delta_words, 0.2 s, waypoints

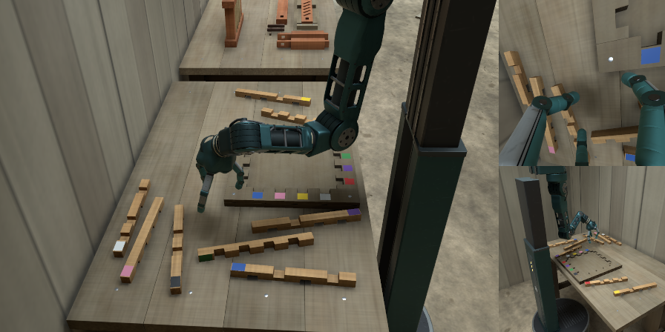R -131 808 1002, -22 96 15, 69 26 -68, 94, tips 0 -13 152, 66 38 153, -66 38 153. Base. Camera 890, -2 60 80, 100 4 0

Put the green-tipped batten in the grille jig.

R left 3 up 6 near 14 tipnear 8 cw 17 tipleft 6 open 1t500500500i500500500m500500500
